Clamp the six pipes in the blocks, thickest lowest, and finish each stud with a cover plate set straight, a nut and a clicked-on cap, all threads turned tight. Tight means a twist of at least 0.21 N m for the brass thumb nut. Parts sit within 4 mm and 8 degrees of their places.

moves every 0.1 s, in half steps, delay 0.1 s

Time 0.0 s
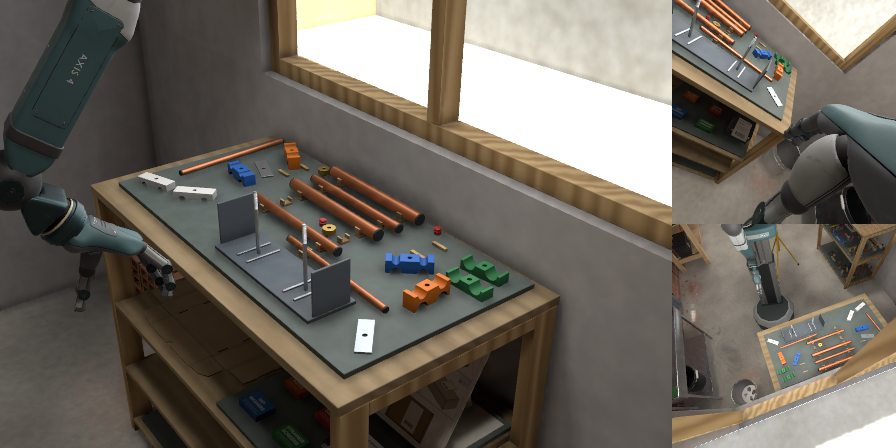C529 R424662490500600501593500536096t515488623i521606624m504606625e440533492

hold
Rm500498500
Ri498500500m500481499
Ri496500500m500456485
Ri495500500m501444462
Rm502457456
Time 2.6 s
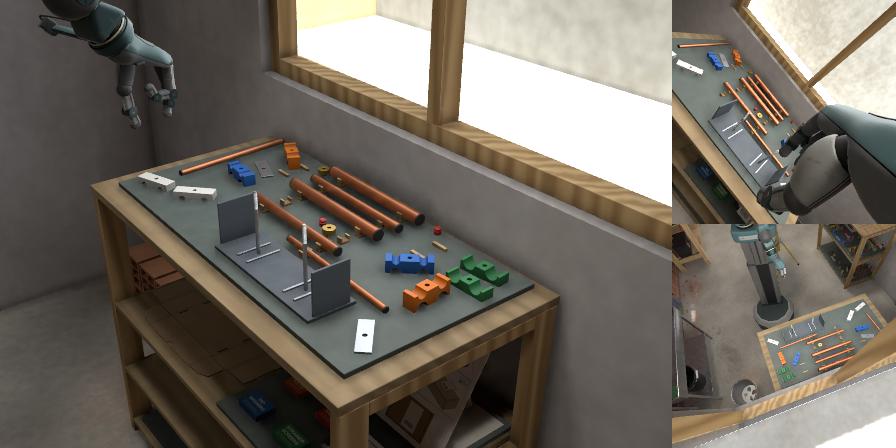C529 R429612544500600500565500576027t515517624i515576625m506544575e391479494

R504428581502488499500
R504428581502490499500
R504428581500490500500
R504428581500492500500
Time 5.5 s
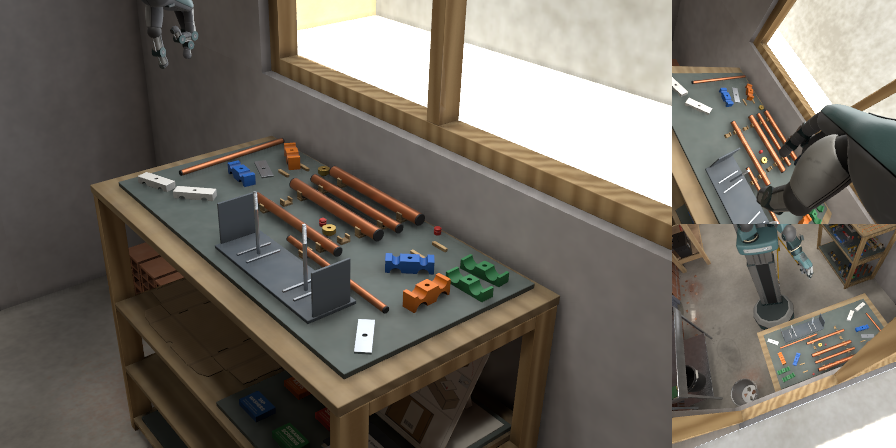C529 R432604583500600500552500585027t515517624i515576625m506544575e382502494

R500538500e499540498
R500542500e500542500
R500542500e500542500
R500540500e499542498
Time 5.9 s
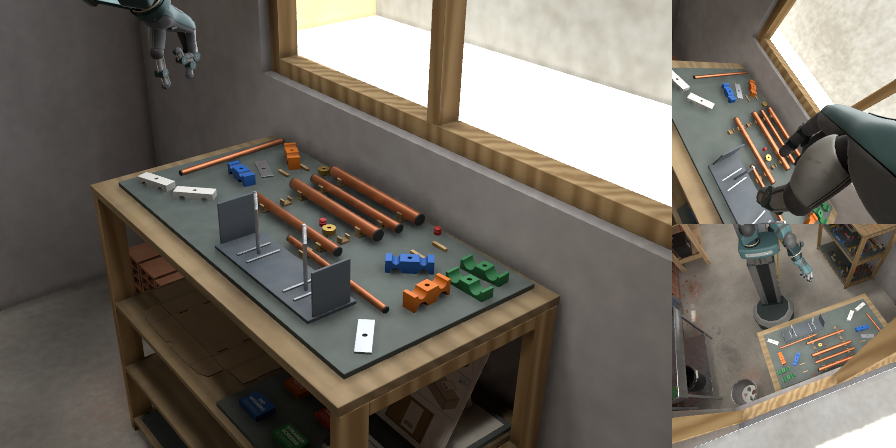C529 R432613583500600500552500585027t515517624i515576625m506544575e382510494

R500542500e500542500
R499542498e500542500
R500542500e500542500
R500540500e499542498
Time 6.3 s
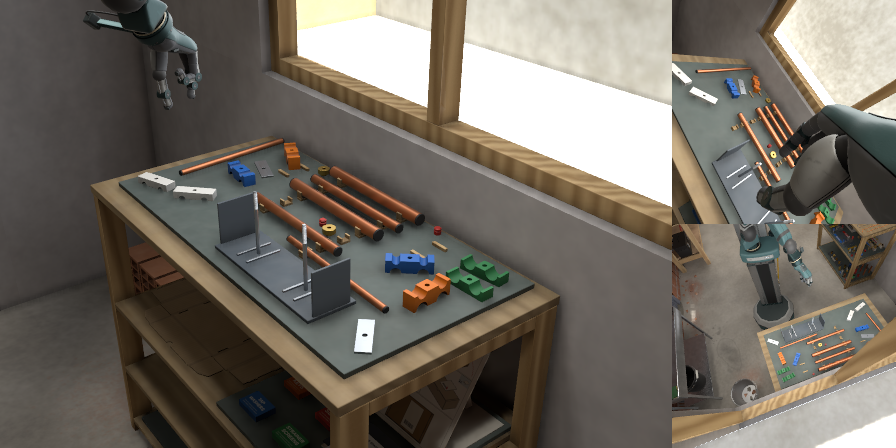C529 R432622583500600500552500585027t515517624i515576625m506544575e382519494

R500542500e500544500
R500542500e499542498
R500544500e500544500
R502544499e500544500
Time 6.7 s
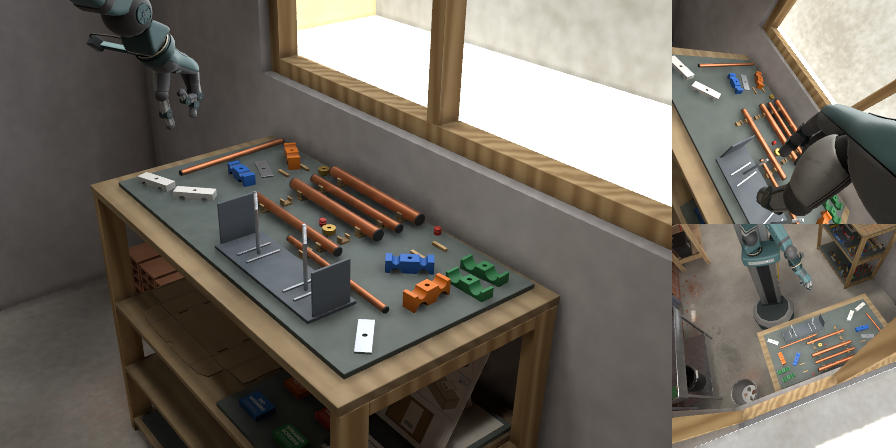C529 R432631583500600500552500585027t515517624i515576625m506544575e382529494

R501544497e500544500
R500544500e500544500
R500544500e500544500
R500542500e500542500
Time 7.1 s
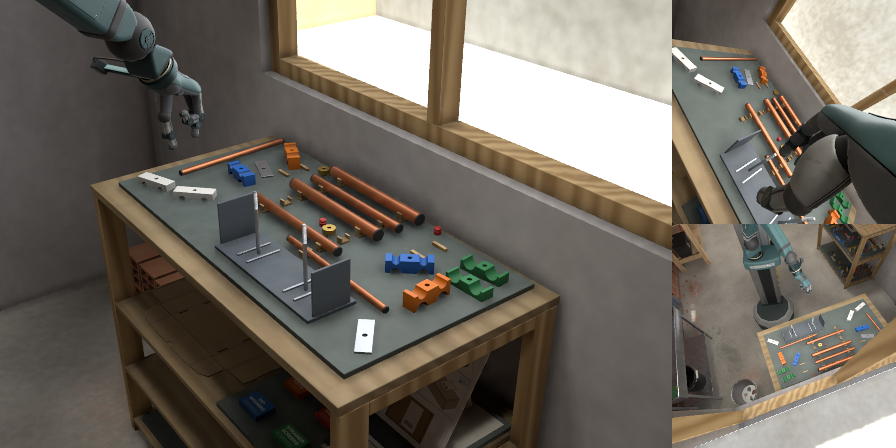C529 R432641583500600500552500585027t515517624i515576625m506544575e382538494

R500542500e500542500
R500542500e500542500
R500542500e500542500
R500542500e500542500
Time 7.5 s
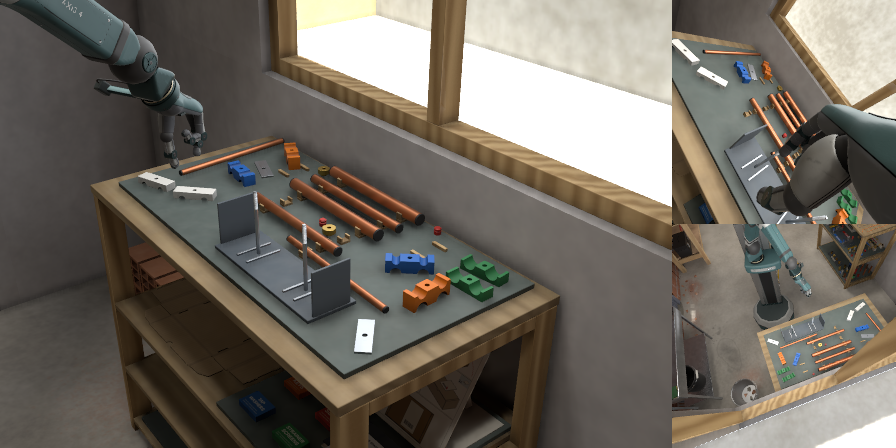C529 R432650583500600500552500585027t515517624i515576625m506544575e382547494

R499540498e499542498
R499540498e499542498
R500538500e499542498
R500534500e498540496
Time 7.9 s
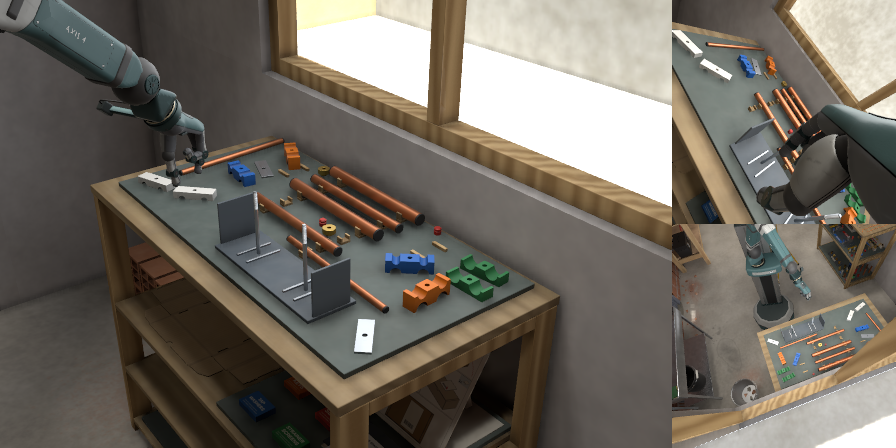C529 R432658583500600500552500585027t515517624i515576625m506544575e382556494

R500526500e497534495
R500518500e498524496
R500510500
hold
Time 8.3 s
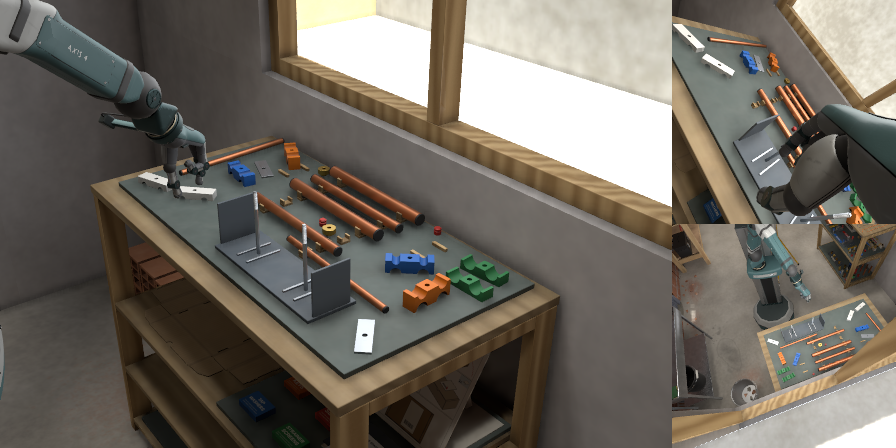C529 R432663583500600500552500585027t515517624i515576625m506544575e382563493

hold
hold
hold
B500500495
B500500484
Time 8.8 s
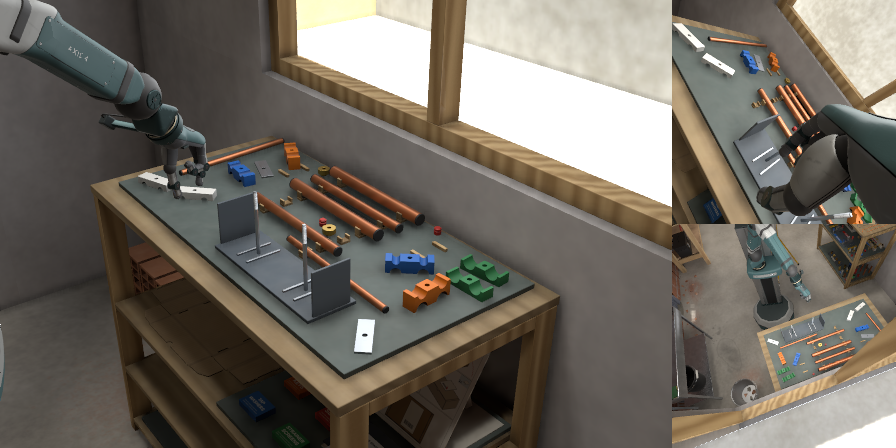C529 R432664583500600500552500585027t515517624i515576625m506544575e382563493

B500500470
R504502498 B500500456
B500500446
R502500499 B500500436
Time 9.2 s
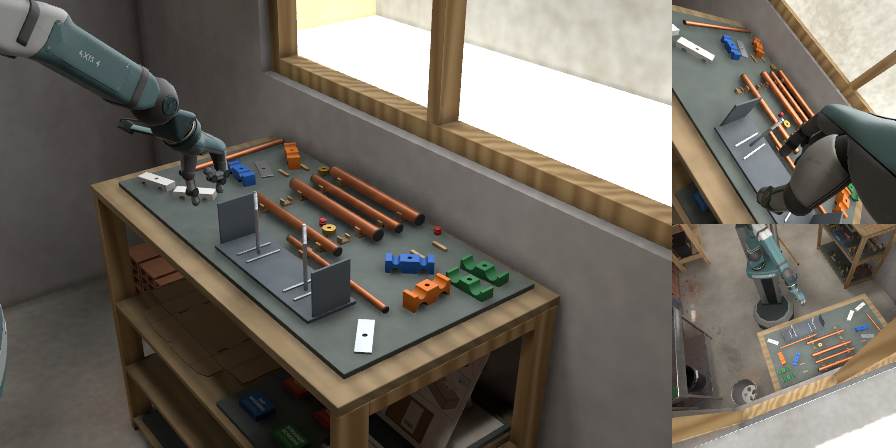C529 R445664574500600500560500580027t515517624i515576625m506544575e385563491

B500500429
R501500497 B500500425
B500500422
B500500422
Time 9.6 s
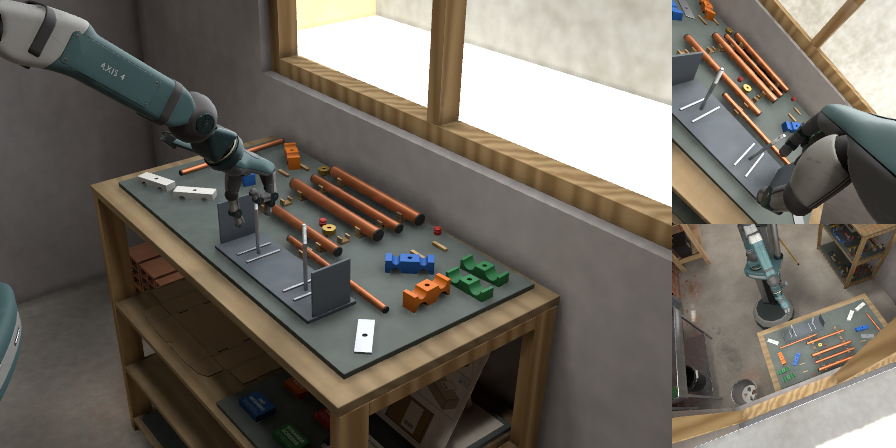C529 R467664551500600500575500566027t515517624i515576625m506544575e391563483

B500500426
B500500431
B500500439
R500500500 B500500449
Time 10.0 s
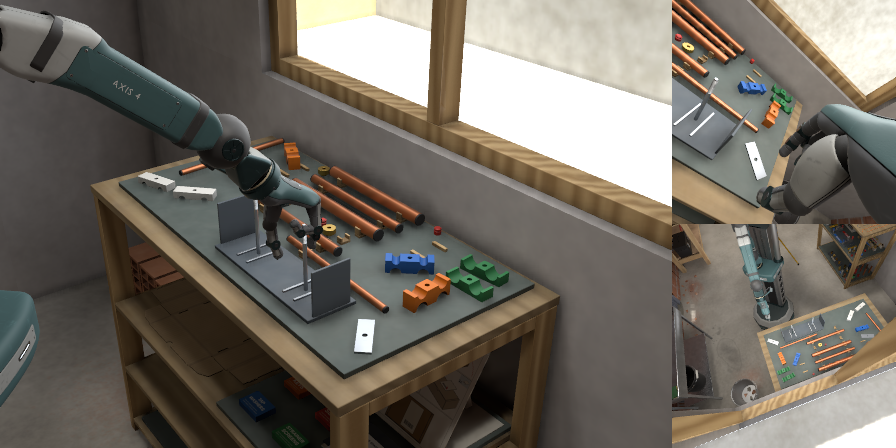C529 R485664524500600500588500548027t515517624i515576625m506544575e396563473

B500500460
B500500473
R500500500 B500500486
R499500503 B504500499
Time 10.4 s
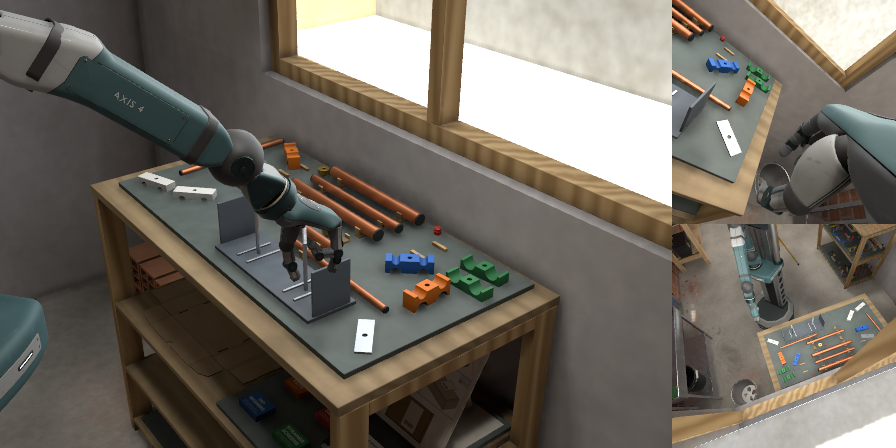C529 R491664509500600500592500538027t515517624i515576625m506544575e397563467

B513500510
B525500519
B537501526
B547501534
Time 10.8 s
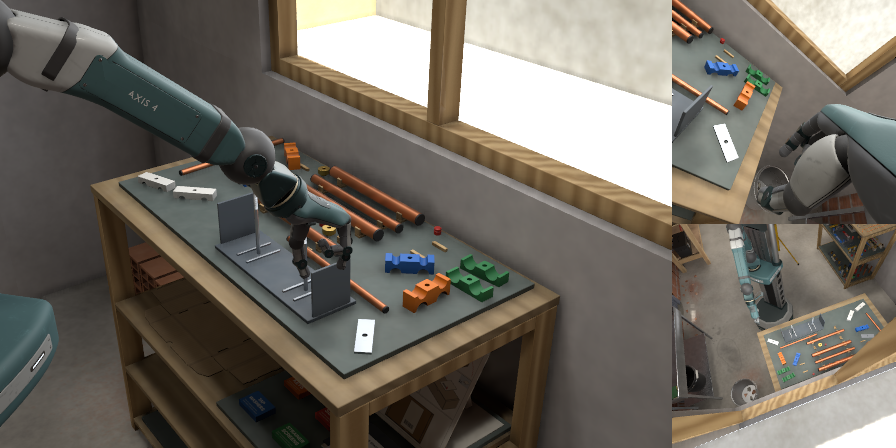C529 R496664512500600500591500541027t515517624i515576625m506544575e402563466

R501500502 B555502539
B561502543
B565503546
B567503547
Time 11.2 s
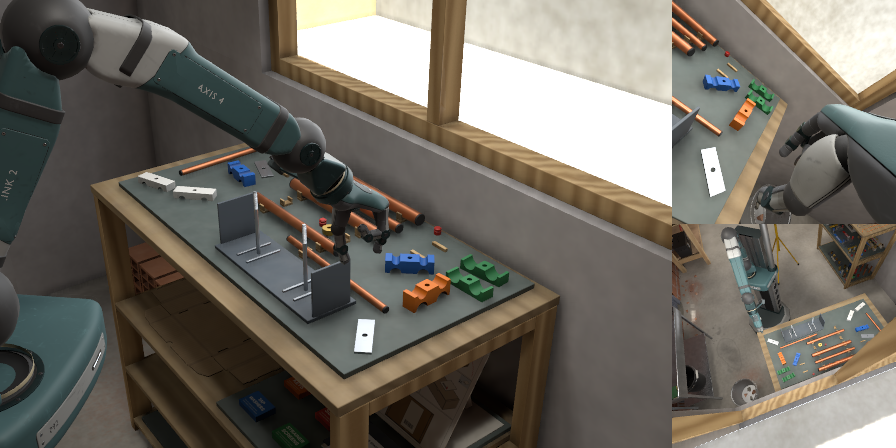C529 R511664525500600500585500552027t515517624i515576625m506544575e422563468

B567503546
R498500501 B565503543
B559502540
B552502535
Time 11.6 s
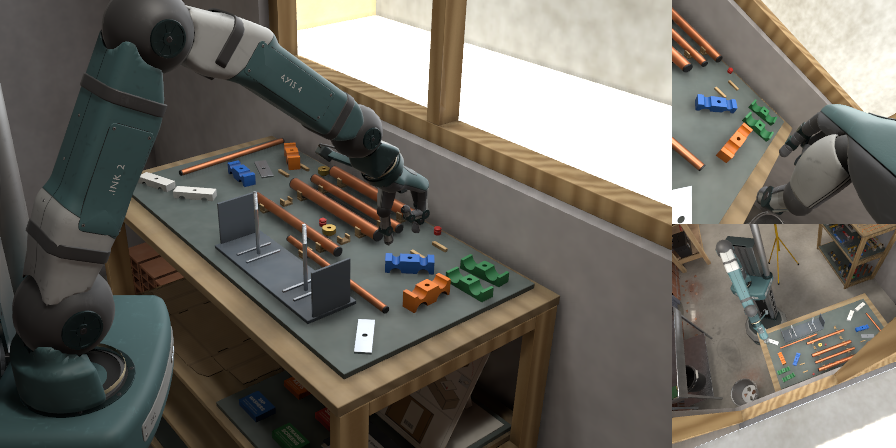C529 R528664541500600500578500563027t515517624i515576625m506544575e448563472

B543502530
B533501523
R499498498 B521501513
B509501506
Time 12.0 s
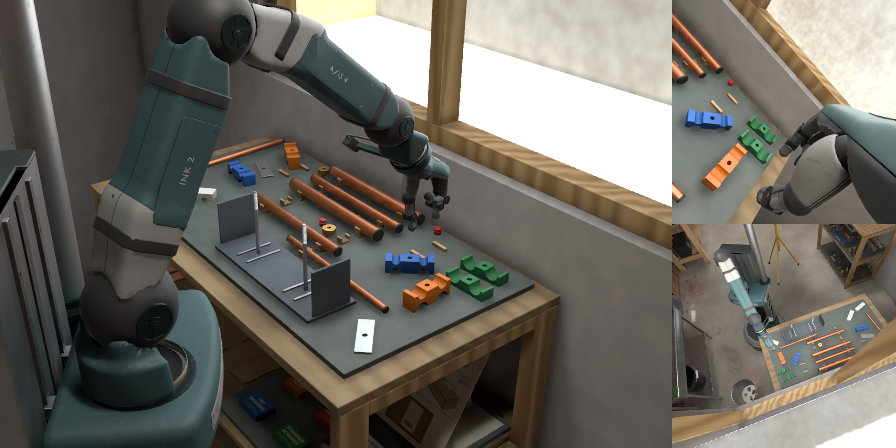C529 R537664551500600500572500569027t515517624i515576625m506544575e464563477

hold
hold
hold
R502502499
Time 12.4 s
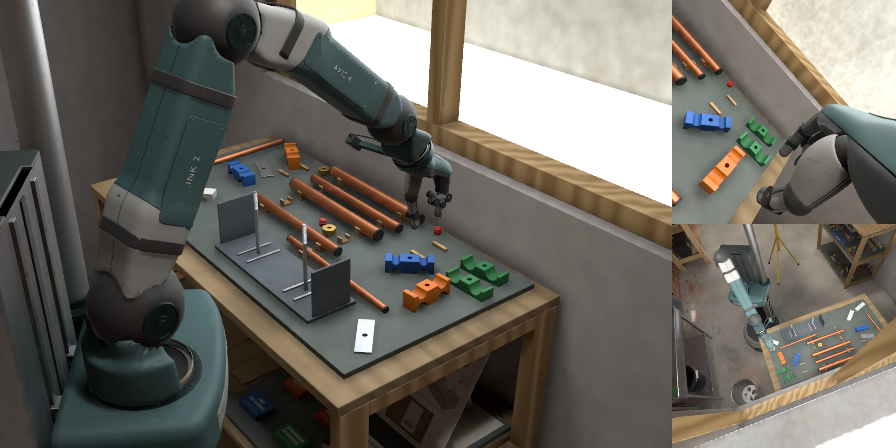C529 R538664552500600500572500570027t515517624i515576625m506544575e466563478

hold
hold
hold
R512516510 B500500500
R523534522
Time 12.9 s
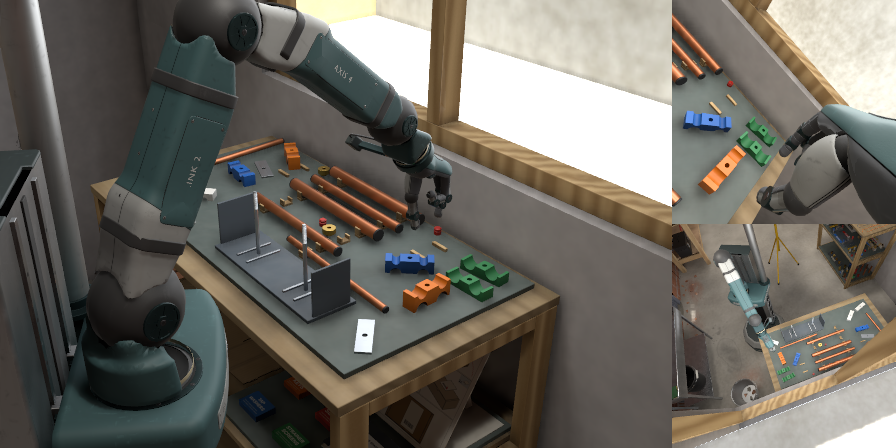C529 R538664552500600500572500570027t515517624i515576625m506544575e466563478

R536554535
R544566540
R547572543
R548574545
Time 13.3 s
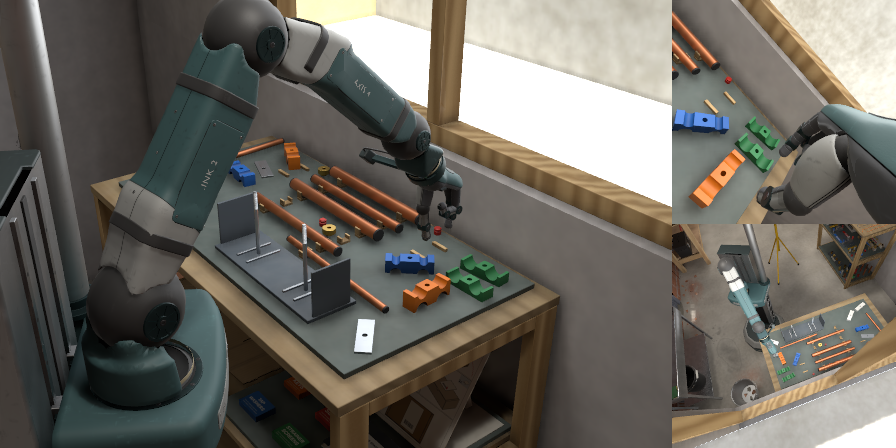C529 R544674558500600500572501570027t515517624i515576625m506544575e475570486

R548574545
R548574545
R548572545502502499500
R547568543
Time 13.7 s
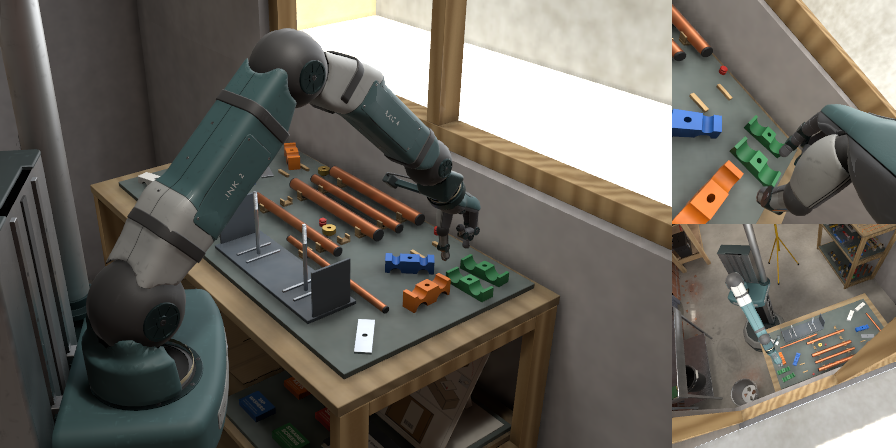C529 R555689568500600499572501570027t515517624i515576625m506544575e486584496

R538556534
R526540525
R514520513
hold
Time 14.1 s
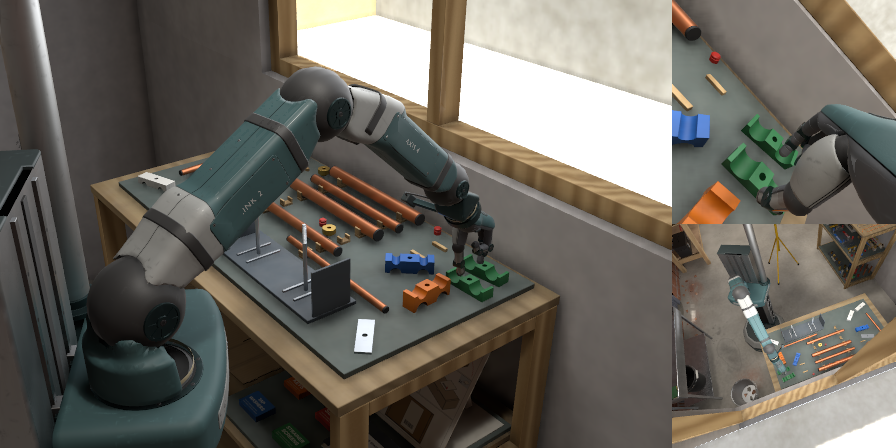C529 R563702575499600500572501569027t515517624i515576625m506544575e493597503

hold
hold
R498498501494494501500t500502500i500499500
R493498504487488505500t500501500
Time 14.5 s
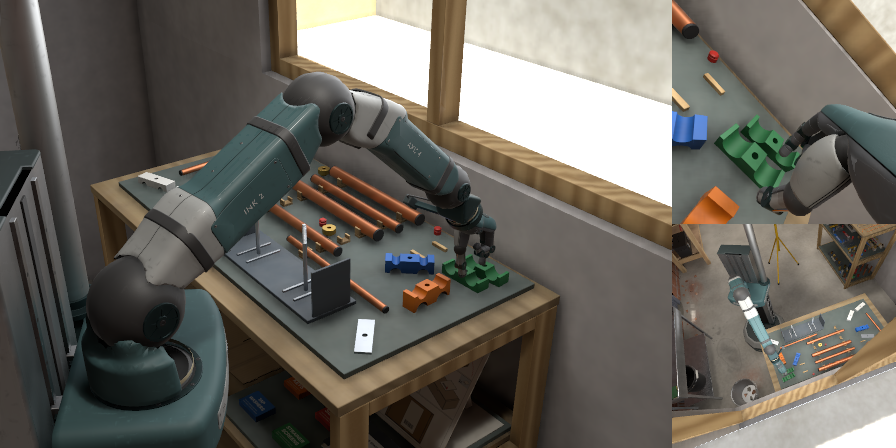C529 R563702576500600500572500569027t515517624i515576625m506544575e493598503

R490496507480484508500
R489496508475478509500
R489494508473476509500
R489496508474476511500
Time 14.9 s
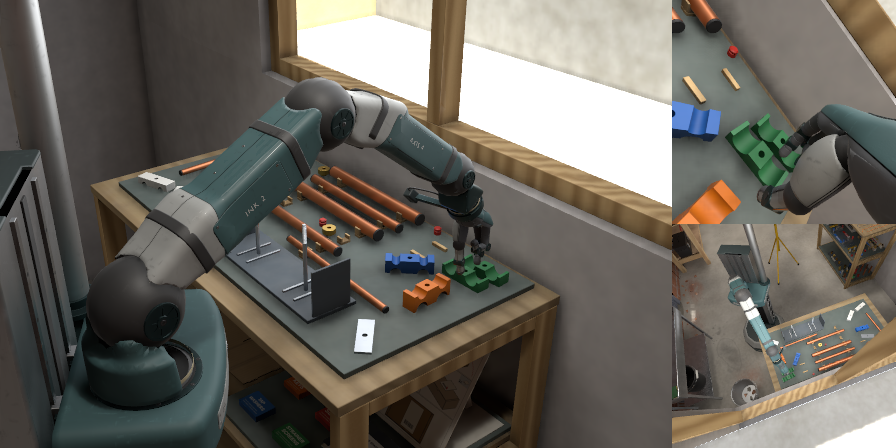C529 R562702577496599486564513576026t515518624i515576625m506544575e494602505

R490496507481480510500
R492498506486486507500
R495498503
R498500501498498501500
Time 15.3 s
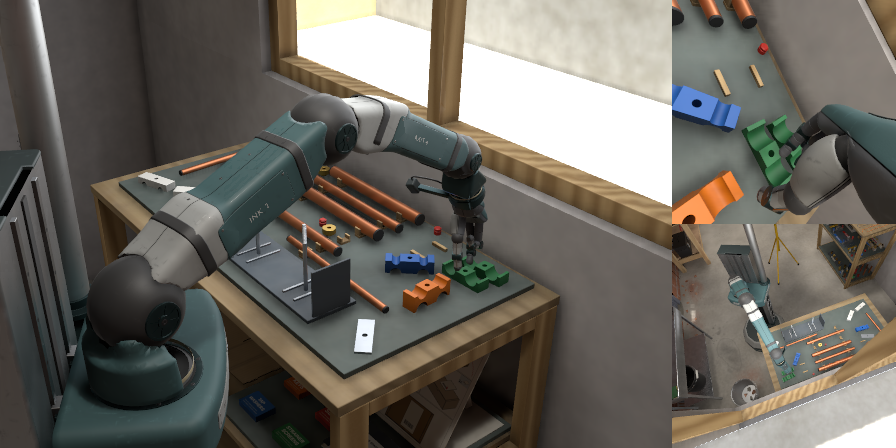C529 R559701577493595471551529581026t515518624i515576625m506544575e495608509

hold
hold
R497516499
R496530497
R498530496
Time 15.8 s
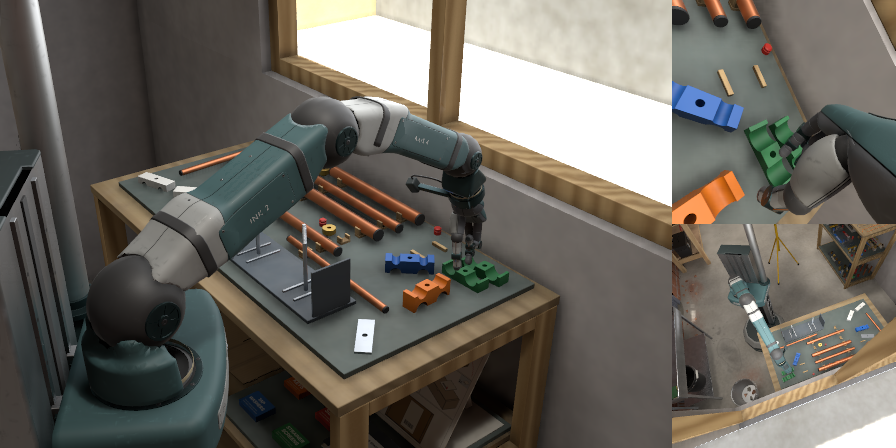C529 R559702578493595470550530581026t515518624i515576625m506544575e495609509

R501518493
R500514479498502501500
R504514469497504504500
R506514461497506504500
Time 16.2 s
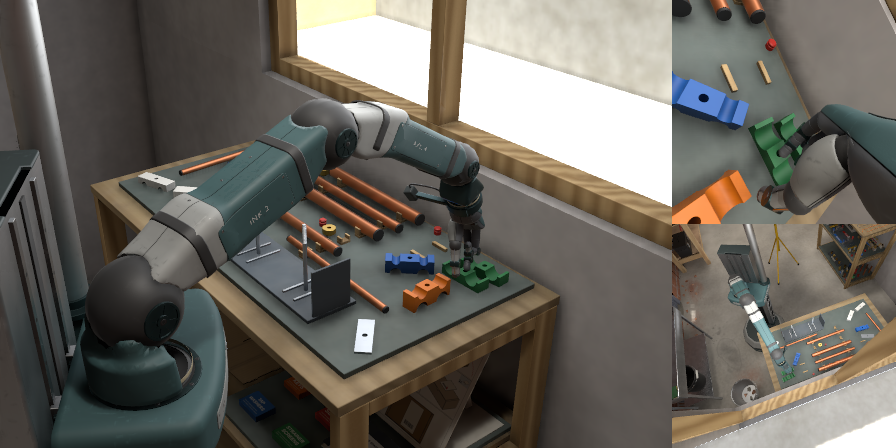C529 R559705577493595471550528582026t515518624i515575625m506544575e495609509

R505516459
R505516459496504502500i499503501
R506514461497504504500
R506508468497504504500
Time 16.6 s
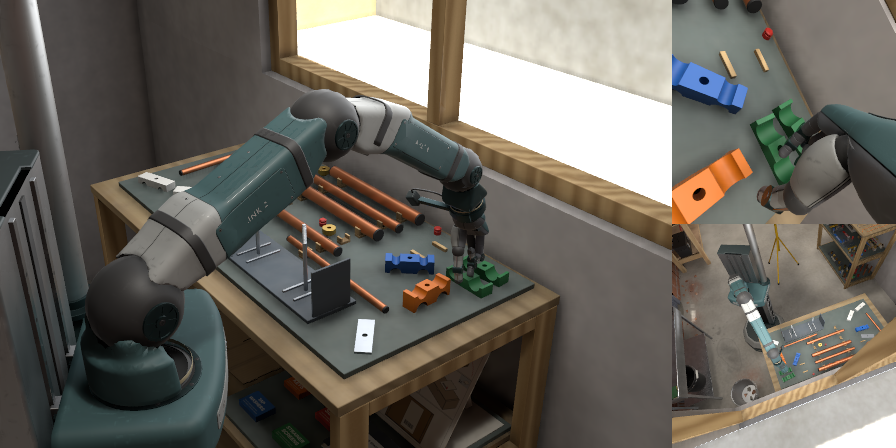C529 R559704571493596471553528580025t515518624i515574625m506544575e495605506

R505502479
R503500489
hold
Ri500502500
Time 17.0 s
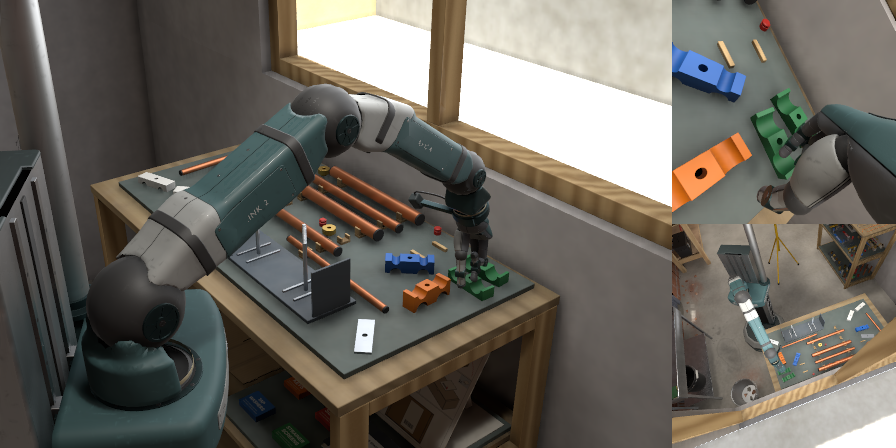C529 R560704567491595471554529579026t515518624i515576626m506544575e496603504

Ri500501500
R501496502i500499500
R505486513
R510476528502500499500
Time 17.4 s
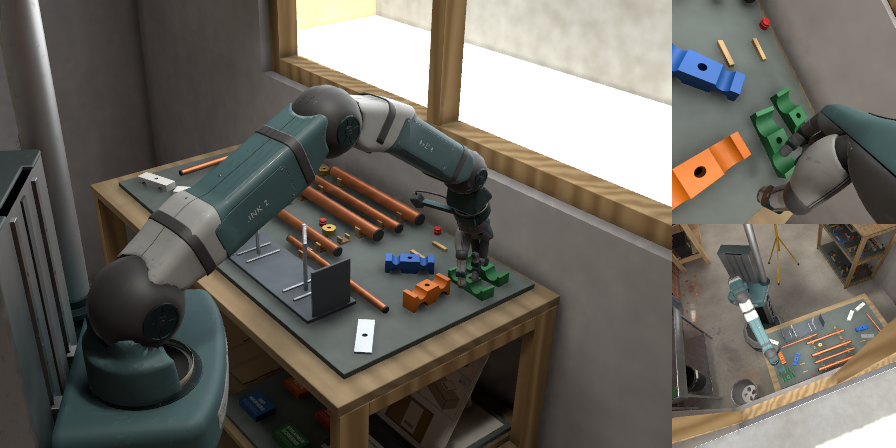C529 R560704567491595470554530579027t515518624i515577626m506544575e496603504

R520478542509508495500
R528490549519516492500
R530500548522520491500
R528508544525522491500
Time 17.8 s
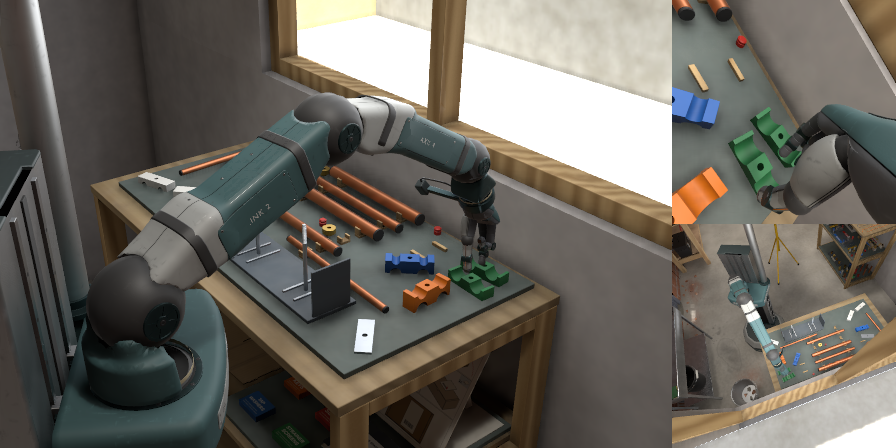C529 R565700576492597479561521577026t515518624i515576626m506544575e496607506

R529510541527522491500
R528510540525520491500
R521506532520514494500
R514506522516510496500
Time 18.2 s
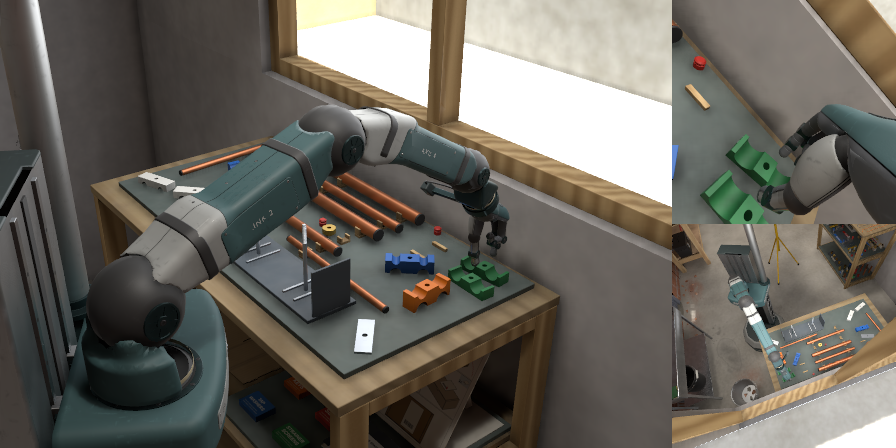C529 R571702586496600497572505569026t515518624i515576626m506544575e497611508

R508502511510506497500
hold
hold
hold
R499518498t500503500i501495499m500500499
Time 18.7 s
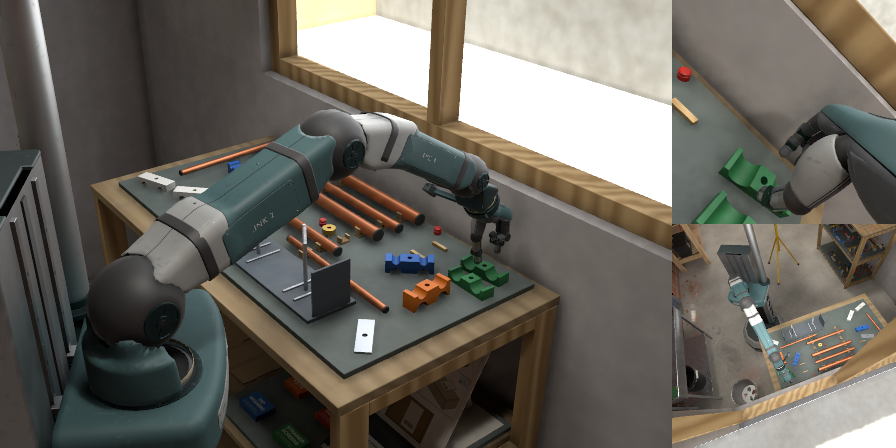C529 R573703588498600503575500567026t515518624i515576626m506544575e497613509

R499536498t500507499i501491498m500500498
R500542500t500502500i500496500m500500499
R502532499i500501500m500500501
R502518499t500498501
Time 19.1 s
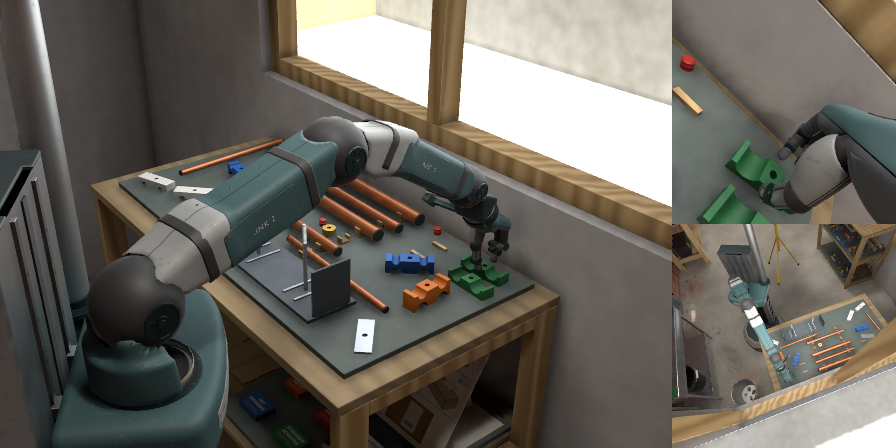C529 R573708588498600503575500567019t515522624i516570625m506543573e498617509

R500506500t500499500i500502500
hold
hold
Rt500505500i500496500
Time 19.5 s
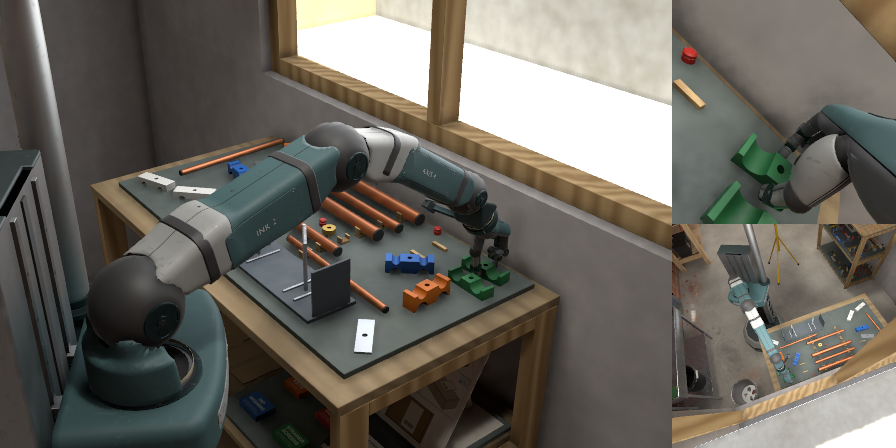C529 R573711588498600503575500567023t515521624i516573625m506543574e499618510

hold
Ri500496500
Rt500504500i500496500
Rt500504500i500496500
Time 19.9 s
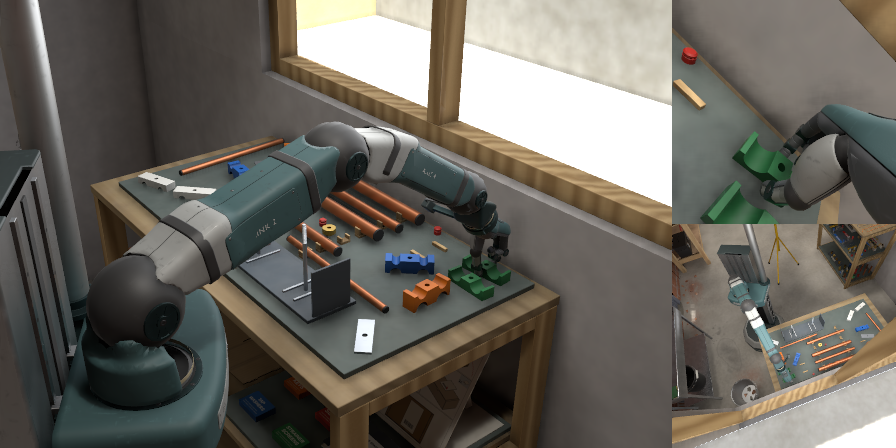C529 R573711588498600503575500567016t515525624i516569625m506543574e499618510

Rt500499500i500496500
Rt500502499i500498499m500500499
Rt500507498i500494498m500500498
Rt501512497i501491497m500500497
Rm500500497
R500496500t501510498m500500497
